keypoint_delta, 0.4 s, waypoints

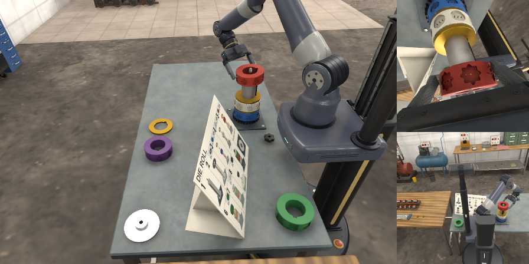R 183 574 1068, 40 67 -62, 87 -7 49, 107. Base. Camera 815, -2 65 76, 100 4 0

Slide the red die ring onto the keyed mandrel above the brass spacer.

R532500504451499512461509456 B500500500
